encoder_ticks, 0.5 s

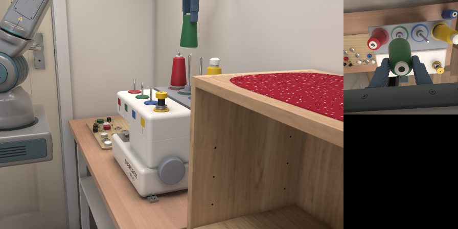R joints 19 24 3 65 -1 91 -16, 577 -159 1153, 0 0 -100, 0 -100 0, 38. Torso joints 450. Camera 114 -1116 1160, 38 88 -27, 92 -39 2
2262,2323,2081,2782,2033,3083,1860,38,450

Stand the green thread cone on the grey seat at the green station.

2259,2324,2081,2804,2032,3061,1865,0,450
